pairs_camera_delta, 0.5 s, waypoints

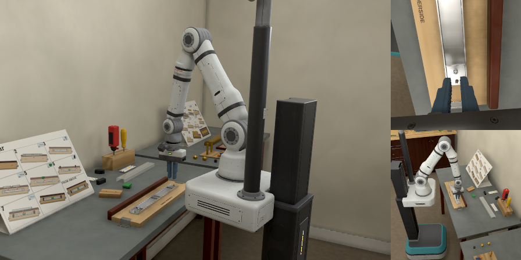R -102 201 1571, -3 98 20, -92 -11 39, 13. Base. Camera 587, 3 -98 -20

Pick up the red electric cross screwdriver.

rotation rx=+0.0 ry=+0.1 rz=-0.2 | base forward=-25 left=+4 turn_left=-4.4
